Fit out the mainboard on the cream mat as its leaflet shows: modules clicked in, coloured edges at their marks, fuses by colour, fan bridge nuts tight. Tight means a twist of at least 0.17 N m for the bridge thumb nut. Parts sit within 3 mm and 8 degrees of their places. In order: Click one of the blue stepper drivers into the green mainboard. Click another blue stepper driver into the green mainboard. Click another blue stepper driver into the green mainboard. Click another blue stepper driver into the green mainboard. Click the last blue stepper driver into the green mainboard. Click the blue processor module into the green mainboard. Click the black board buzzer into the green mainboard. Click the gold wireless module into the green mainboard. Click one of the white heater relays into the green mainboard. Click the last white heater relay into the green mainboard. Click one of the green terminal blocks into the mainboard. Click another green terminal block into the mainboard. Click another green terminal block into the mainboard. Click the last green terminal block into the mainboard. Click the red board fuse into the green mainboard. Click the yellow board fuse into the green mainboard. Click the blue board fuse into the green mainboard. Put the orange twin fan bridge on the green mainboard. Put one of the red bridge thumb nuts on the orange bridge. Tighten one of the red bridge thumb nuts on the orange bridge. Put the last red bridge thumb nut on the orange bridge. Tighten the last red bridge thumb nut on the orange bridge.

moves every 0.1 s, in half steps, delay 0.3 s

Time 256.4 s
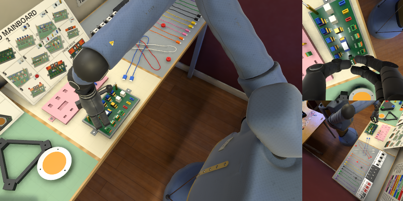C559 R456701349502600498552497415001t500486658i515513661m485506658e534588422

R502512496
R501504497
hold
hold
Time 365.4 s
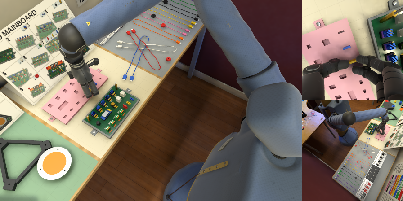C559 R436716394504600496555495417012t500480658i515518661m485510659e534597432

hold
Rt500501500m500502500
Rm500501500
hold
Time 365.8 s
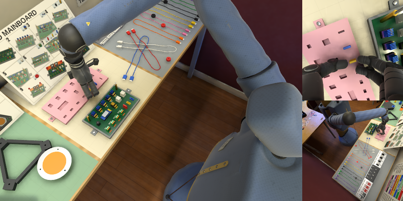C559 R436716394504600496555495417021t500477658i515521660m485519660e534597432

hold
R501498497
R500500496
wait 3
Rt500505500i500495500m500495500
hold
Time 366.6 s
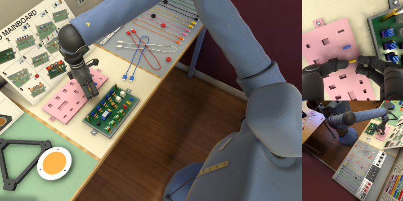C559 R436717394504600496555495417020t500478658i515521660m485521660e534597431

Ri500495500m500495500
Rt500498500i500499500m500495500
Rm500495500
Ri500501500m500495500
Rm500495500
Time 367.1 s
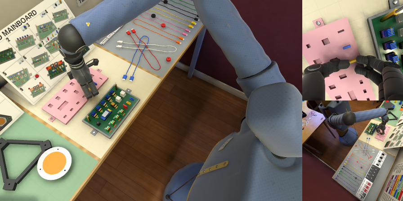C559 R436717394504600496555495417012t500481659i515517660m485516660e534597431

Rm500495500
Rt500502499i500498499m500500499
Rt500505499i500496499m500500499
Rt500506500i500495499m500498500
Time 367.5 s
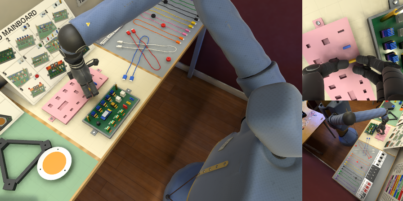C559 R436717394504600496555495417012t500479658i515518661m485510660e534597431

Rt500501500i500499499m500500501
Rt500502499i500498499m500499500
Rt500502498i500497498m500499499
hold
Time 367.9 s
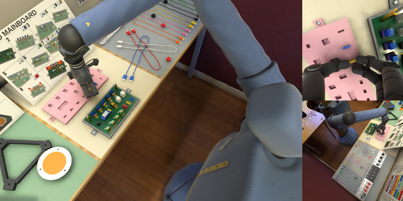C559 R436717394504600496555495417008t500482659i515517661m485508660e534597431

Rt500504498i500495498m500497499
R501494497
R501490497
R501484497
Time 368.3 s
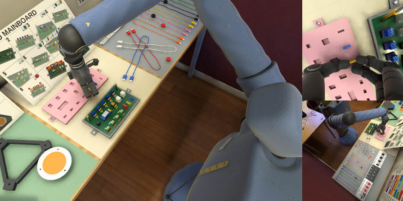C559 R436717394504600496555495417008t500482658i515517660m485507659e534597431

R502480496
R502480496
R501484497
R499488498
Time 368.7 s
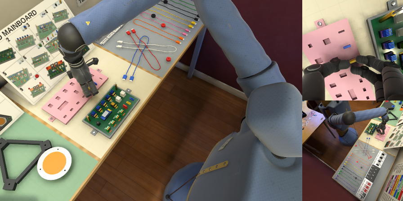C559 R436715394504600496555495417006t500482658i515517660m485505658e534597431

hold
hold
hold
R503488498500498500500
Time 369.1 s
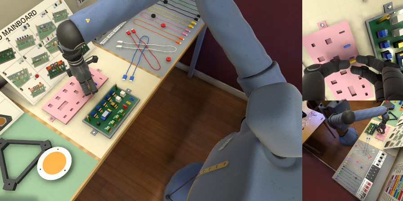C559 R436712394504600496555495417006t500482658i515517660m485505658e535595431

R505474497500490500500
R516464492502470499500e512468481
R528462488501448497500e519456474
R542464483501426497500e527448471
R549470484502410499500e531446471
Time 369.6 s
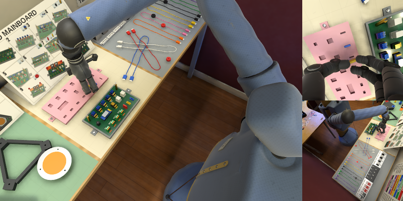C559 R436709394504600496560495420006t500482658i515517660m485505658e536594430

R554478481502400499500e533446470
R556484479503398498500e535448469
R554488481503398498500e537452472
R554490481502398499500e542456476
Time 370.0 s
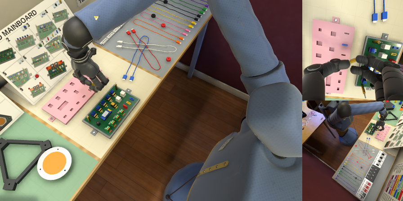C559 R445702391506600500594495465006t500482658i515517660m485505658e542582424

R557494481501400497500e545458481
R557496481502400499500e545462486
R554498481502398499500e549466491
R556502479500398500500e550472497
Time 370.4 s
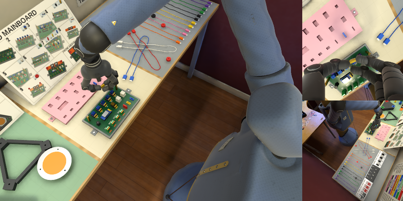C559 R457700387504600506592494539006t500482658i515517660m485505658e551571418

R557506481500400500500e552476503
R555508482500400500500e550480509
R555514482500400500500e547488515
R552520482499402503500
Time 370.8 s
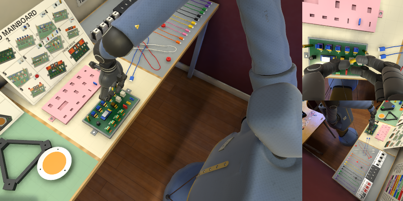C559 R469701383498600508541494591006t500482658i515517660m485505658e562563415

R546528483498414501500e525530562
R535532488498434501500e505560591
R520534494500462500500e491556572
R510526496500484500500e486532535
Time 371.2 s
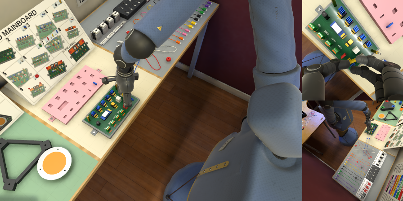C559 R480705379492600504471494595006t500482658i515517660m485505658e572559417

R503512493e490512511
hold
hold
R500498500500500500500
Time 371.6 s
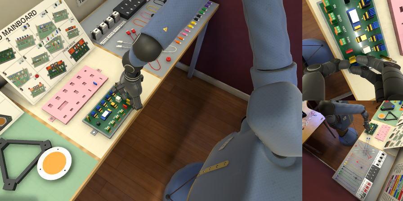C559 R483711378491600501448494585006t500482658i515517660m485505658e572569430

hold
hold
R500498500499500498500
R498500501
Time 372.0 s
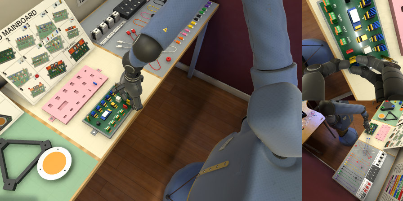C559 R483712378491600501448494585006t500482658i515517660m485505658e572569430

hold
R501500497
R501500497
hold
hold
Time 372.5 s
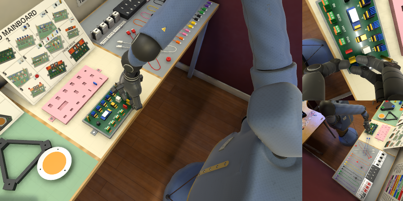C559 R483712379491600500448495585006t500482658i515517660m485505658e571569431

hold
hold
R502498496
R502500496
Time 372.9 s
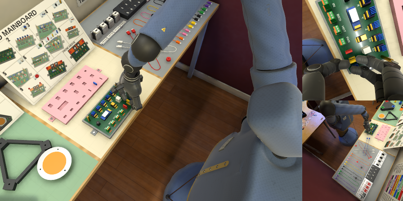C559 R483712379491600501448495585006t500482658i515517660m485505658e571569431

hold
R501500497
R501500497
R501502497
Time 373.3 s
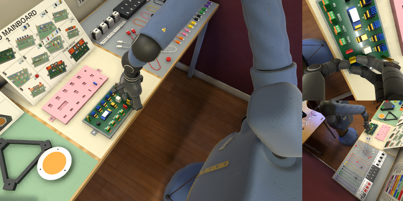C559 R483712378491600501448495585006t500483658i515517661m485505658e571569431

hold
hold
hold
R500496500
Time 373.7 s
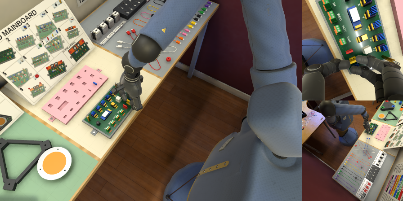C559 R483713378491600501448495585005t500483657i515517661m485505658e571570431

R500494500
R501494497
hold
hold
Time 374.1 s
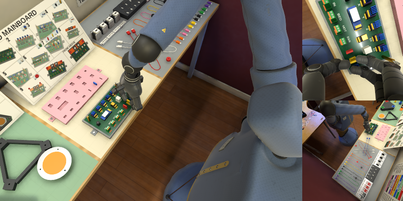C559 R483713378491600501448495585005t500483657i515517661m485505658e571570431

hold
hold
R501498497498498501500t500502500i500494497
R500498496
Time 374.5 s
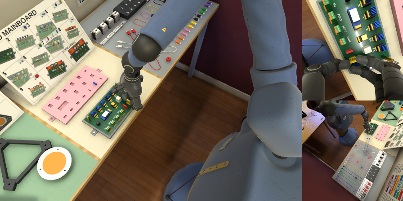C559 R483712378491600501448495585005t500483657i515517661m485505658e571569431

hold
hold
hold
hold
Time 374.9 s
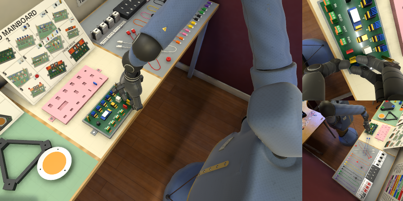C559 R483712378491600500447495585006t500483658i515517661m485505658e572570431

R502500499500498500500
R503500498500496500500
R502500496
hold
R501500497
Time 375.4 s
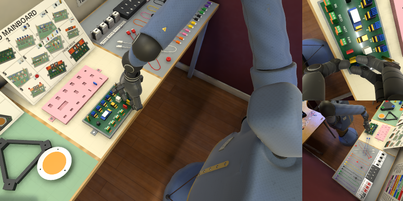C559 R483712378491600500447496584006t500482658i515517660m485505658e571570432

hold
hold
hold
hold
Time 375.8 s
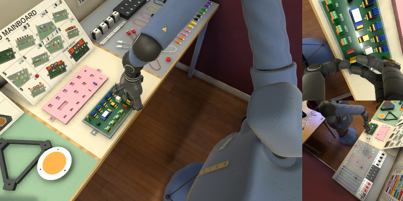C559 R484713378491600499446496584006t500482658i515517660m485505658e571570432

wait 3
R502498499
R502496499
hold
hold
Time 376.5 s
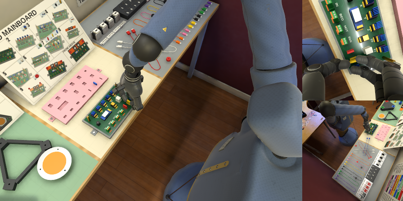C559 R484713378491600499446496584006t500482658i515517660m485505658e572570432

hold
R501496497
hold
hold
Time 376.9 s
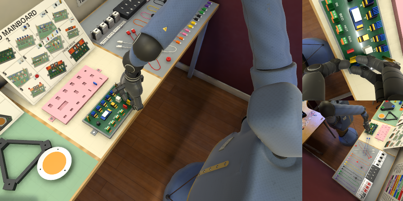C559 R484712378491600499446496584006t500482658i515517660m485505658e572570432

R502500499
hold
R499502498
hold
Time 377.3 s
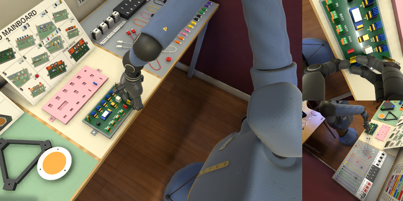C559 R484712378491600499446496584006t500482658i515517660m485505658e572570432

hold
hold
hold
R502500499
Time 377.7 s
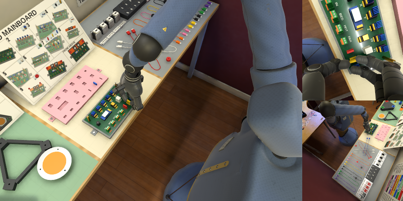C559 R484713378491600499446496584006t500482658i515517660m485505658e572570432

hold
hold
R501502497
hold
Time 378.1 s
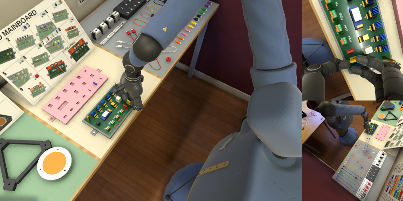C559 R484713378491600499446495584006t500482658i515517660m485505658e572570432

hold
R501500497502500496500
R501500497507500496500
R501500497512500493500
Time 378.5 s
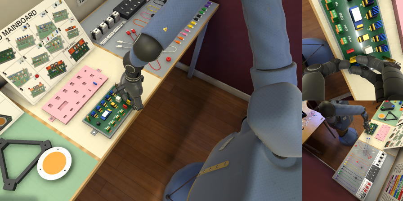C559 R484713378491600499446495584006t500482658i515517660m485505658e572570432

R501498497517500489500e458476441
R501498497520500487500
R501498497520500487500
R501498497519500488500
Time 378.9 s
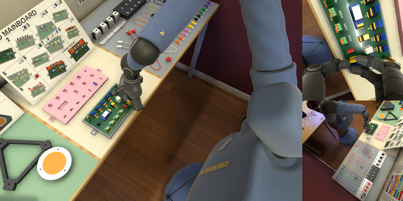C559 R484713378495600505445493583006t500482658i515517660m485505658e569568428

R499498498517500489500
hold
hold
hold
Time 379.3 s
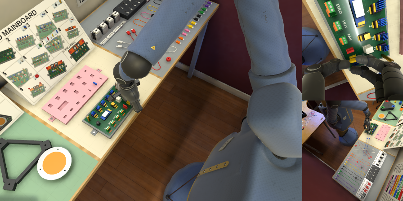C559 R484712378503598519444486582006t500482658i515517660m485505658e559563414

R502500499500496500500
R501500497502494499500
hold
R501498497500498500500i500496499
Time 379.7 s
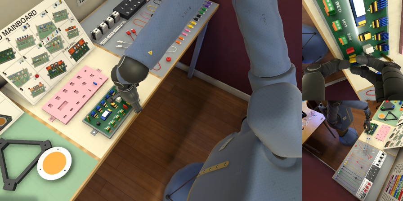C559 R484712378505598521444485581006t500482658i515517660m485505658e556562409

Rt500501500i500499500
Rt500499500i500501500m500501500
Rt500497500i500502499m500503500
Rt500496500i500503499m500504500
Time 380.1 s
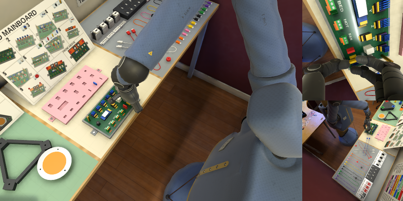C559 R484713378505598521441485580006t500482658i515517660m485505658e556562409

Rt500495500i500504500m500505500
Rt500497500m500512501
Rt500499500i500501500m500511501
Rt500501500i500499500m500508501
